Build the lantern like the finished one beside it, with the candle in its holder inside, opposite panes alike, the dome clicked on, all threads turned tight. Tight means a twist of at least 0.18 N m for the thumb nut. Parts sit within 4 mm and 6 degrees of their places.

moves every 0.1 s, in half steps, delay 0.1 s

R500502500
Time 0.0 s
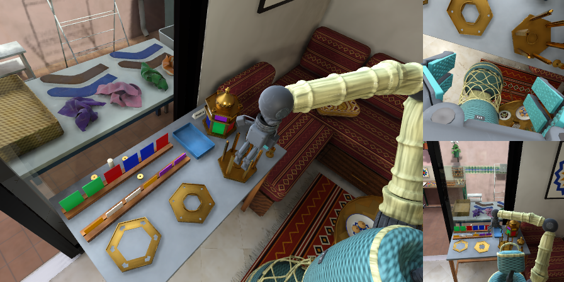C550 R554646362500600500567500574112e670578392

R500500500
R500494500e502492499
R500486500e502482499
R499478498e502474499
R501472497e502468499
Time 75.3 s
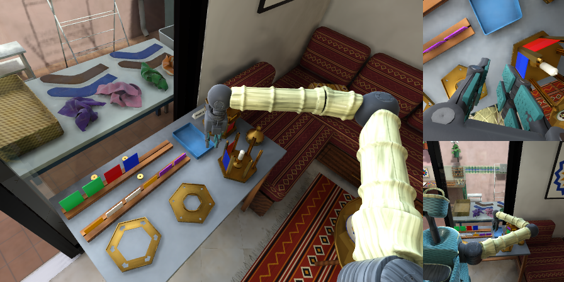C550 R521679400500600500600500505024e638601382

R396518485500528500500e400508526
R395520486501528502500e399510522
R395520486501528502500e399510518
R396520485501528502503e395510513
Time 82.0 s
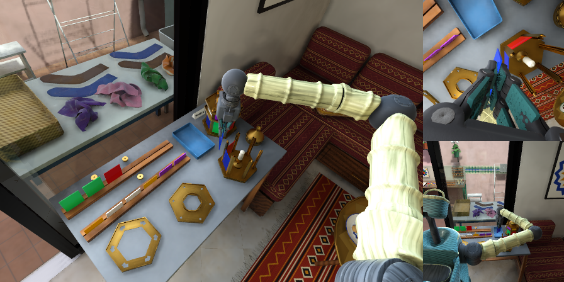C550 R539665407499600500600501501002e657600373

R604494515500478500500
R598496514501480497500
R592498515501480497500
R579498514499482498500
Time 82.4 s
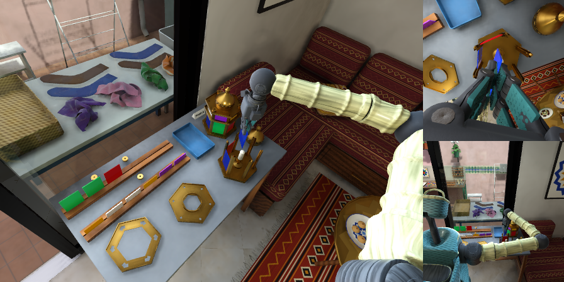C550 R562665411500600500599500517002e674604362

R567498510500486500500
R553498508502490499500
R542500505501492497500
R526504502499494498500
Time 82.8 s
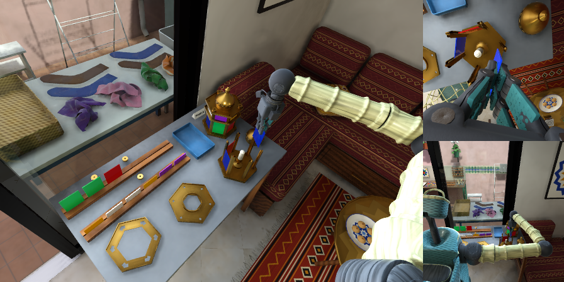C550 R576664413500600500596500527002e682606355

R513508501500496500500
hold
hold
hold
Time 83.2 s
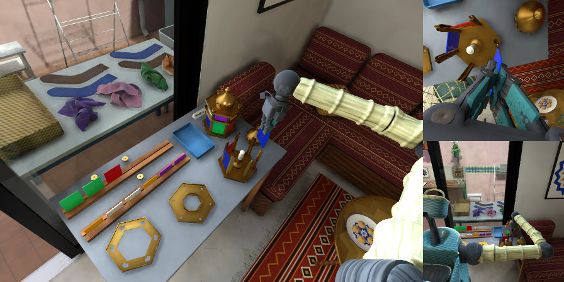C550 R579666414500600500595500530002e683606354

hold
R499500498
R500504500
R497506499
R497508499
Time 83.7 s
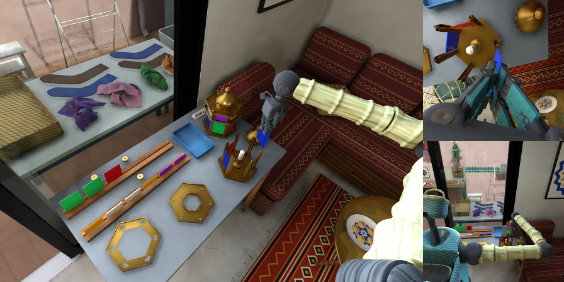C550 R579666414500600500595500530002e683607354

R497510499
R499508498
R501508497
R501508497
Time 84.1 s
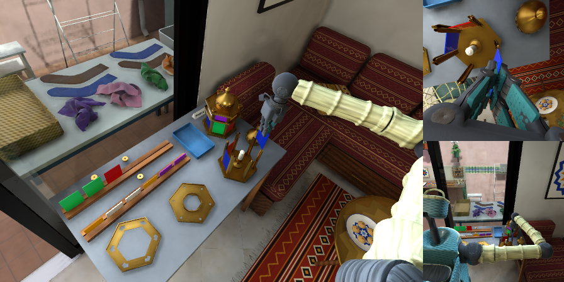C550 R579669414500600500595500530002e683607354

R499508498
R500508500
R500508500
R499508498
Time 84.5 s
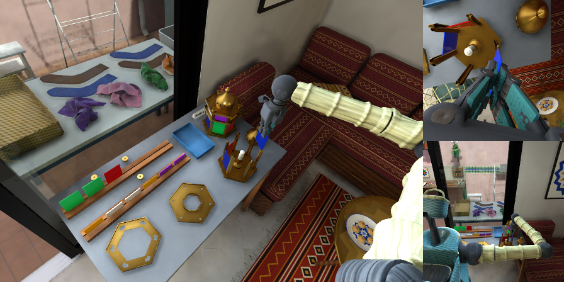C550 R579671414500600500595500530002e683607354

R499508498
hold
hold
hold
R499518498
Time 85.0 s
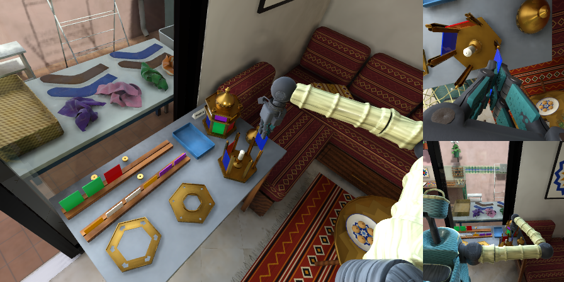C550 R579672414500600500595500530002e683607354

R499538498
R499558498
R499570498
R499576498
